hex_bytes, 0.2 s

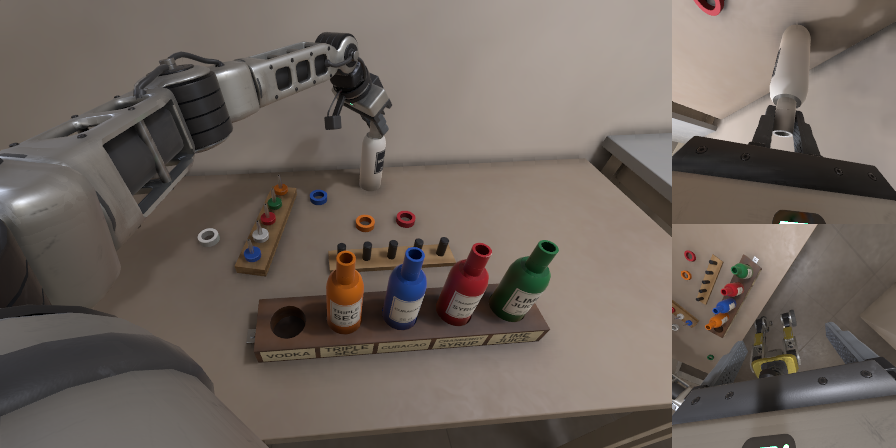R 323 -3 93, 0 100 0, 81 0 -59, 110. L 91 355 661, 44 82 36, -64 0 77, 25. Base. Head 36 45. Camera 1299, 0 71 71, 100 0 0

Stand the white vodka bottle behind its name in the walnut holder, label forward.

8008008008008008000007BF7E96918357FF843FF6800800800800800
